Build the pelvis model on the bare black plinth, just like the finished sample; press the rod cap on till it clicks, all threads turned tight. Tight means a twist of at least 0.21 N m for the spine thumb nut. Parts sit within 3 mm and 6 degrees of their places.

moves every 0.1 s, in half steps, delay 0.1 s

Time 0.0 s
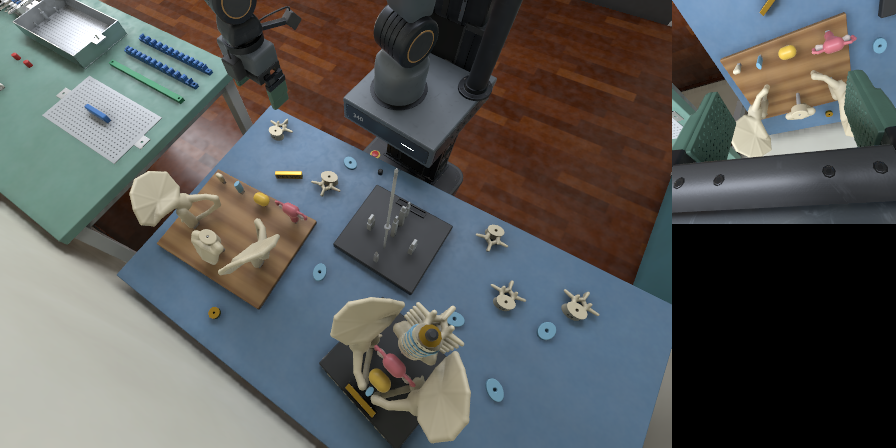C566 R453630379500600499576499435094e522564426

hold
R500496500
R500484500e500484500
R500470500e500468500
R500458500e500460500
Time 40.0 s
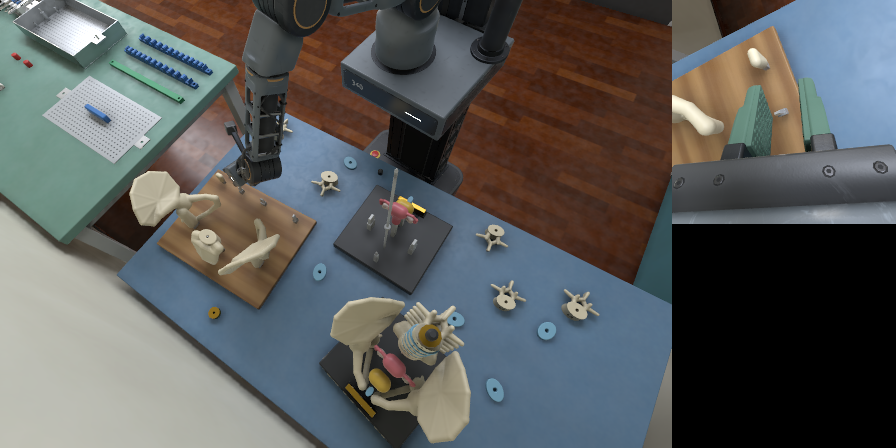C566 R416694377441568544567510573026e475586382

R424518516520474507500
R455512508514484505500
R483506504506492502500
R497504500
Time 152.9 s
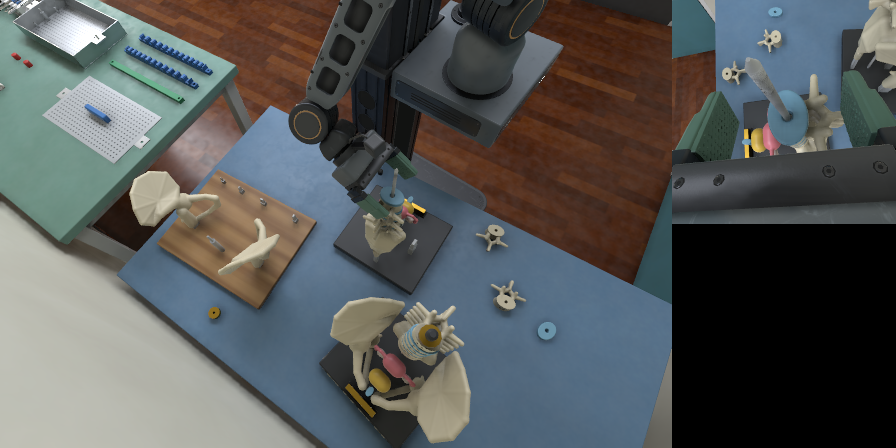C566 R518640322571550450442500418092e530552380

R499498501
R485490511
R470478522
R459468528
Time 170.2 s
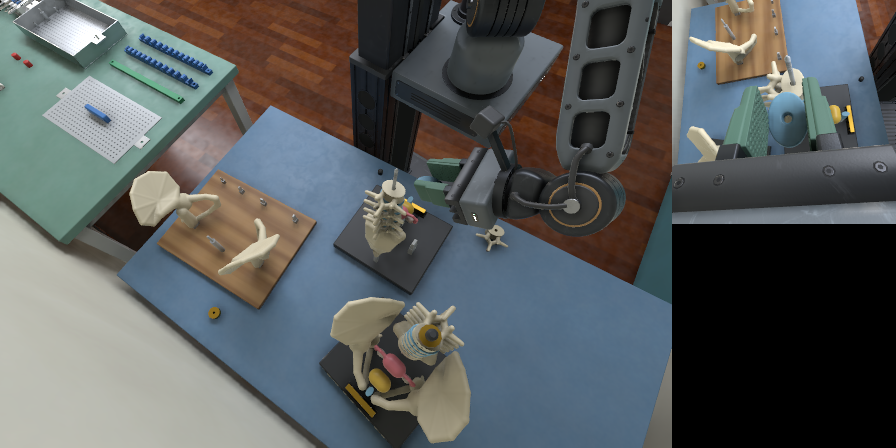C566 R525616317428550548555499584032e567547366

hold
hold
R500500500
R497500503
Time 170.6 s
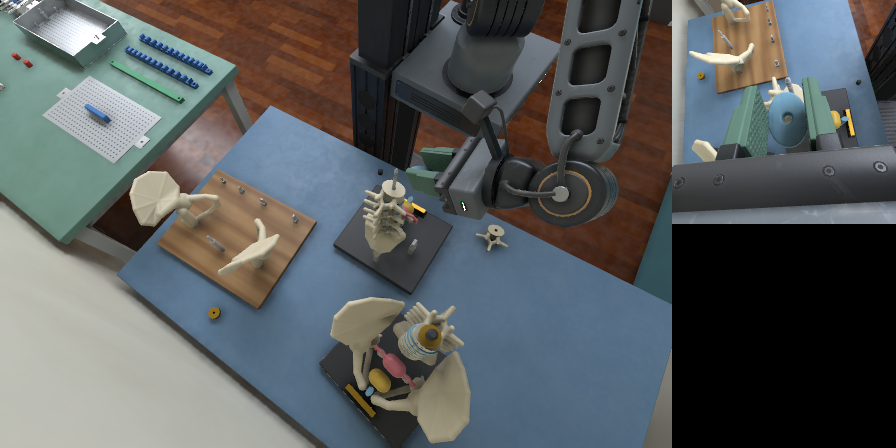C566 R523613319429550550558500582032e566546367

R482500514
R467500525
R463502526
R469504523
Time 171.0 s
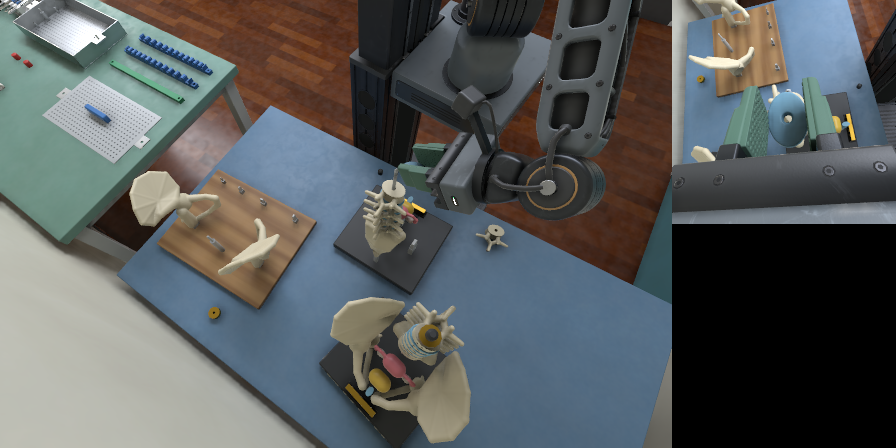C566 R520613321429550550558500582032e565545369

R478508515
R485510511
R492514506
R497520503
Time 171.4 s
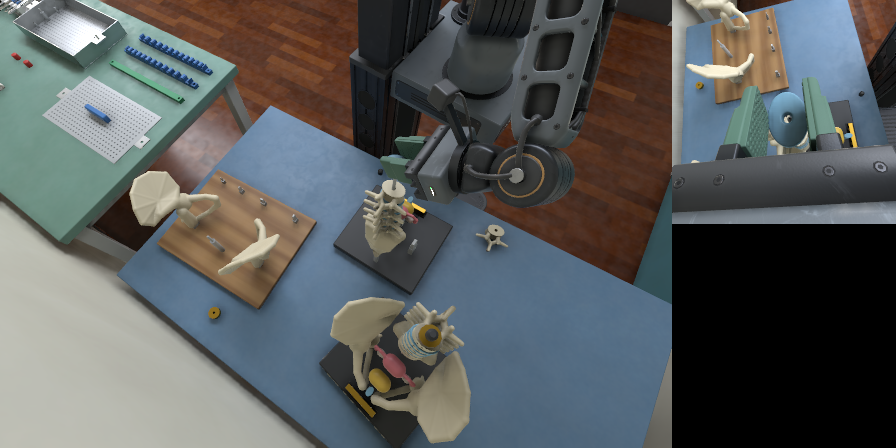C566 R514615325429550550558500582032e563544371

R500532500
R501546499
R500556497501498499500
R500556500
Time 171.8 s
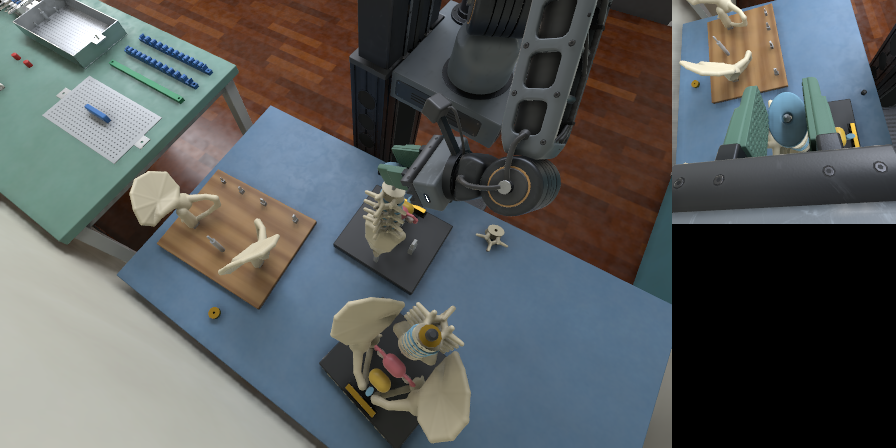C566 R514622326429550550558500582032e562546368

R500542500500500500500
R500526500
hold
R500502500
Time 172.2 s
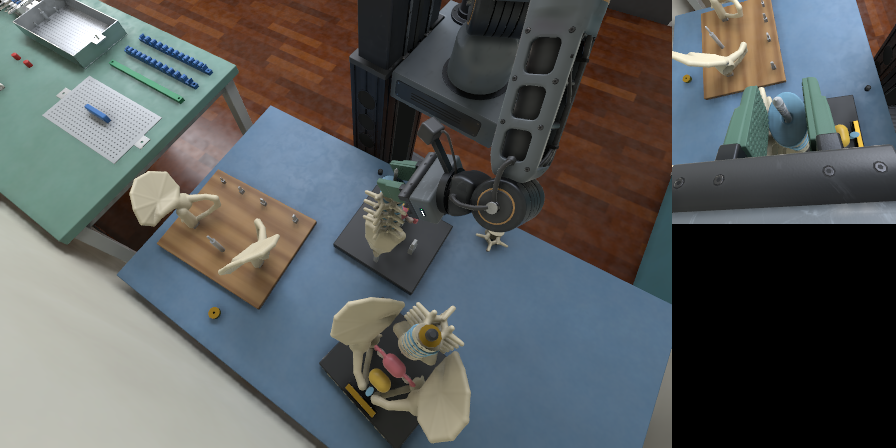C566 R514631326429550550558499582031e562550363

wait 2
R500500500500500500527
hold
R500498500
hold
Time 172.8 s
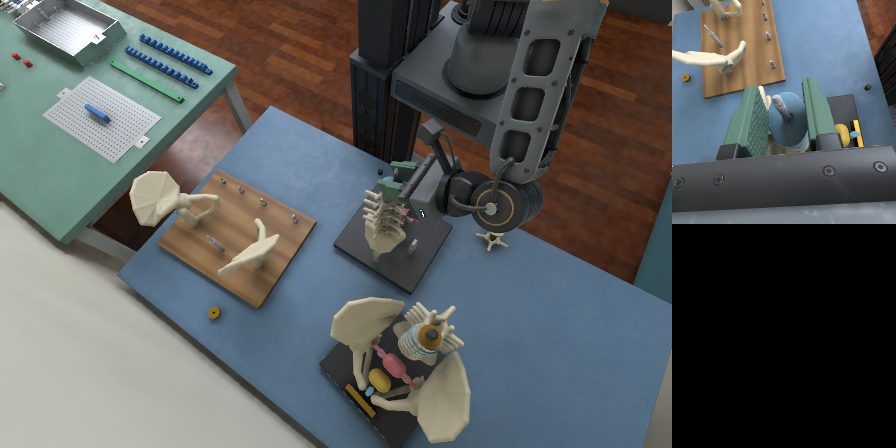C566 R514631326429550550558499582039e561550363

hold
hold
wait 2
R501498499
R515490489
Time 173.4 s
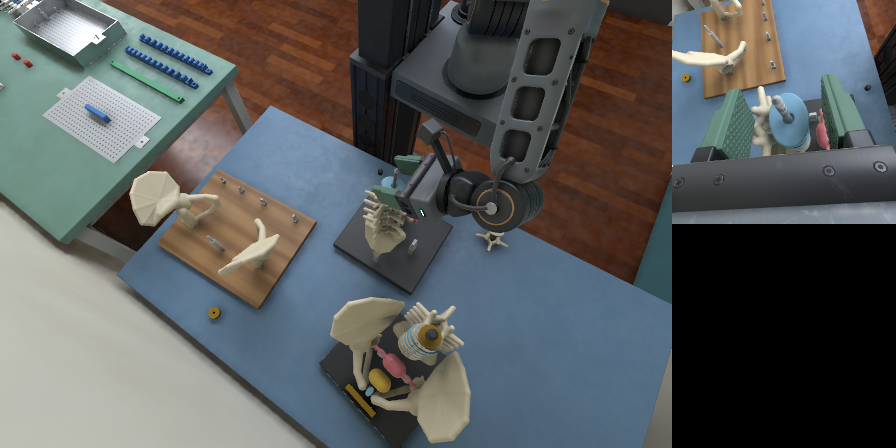C566 R514631326429550550558499582058e561550363

R530482481
R544474475
R551472481500498500500
R559492521500490500500
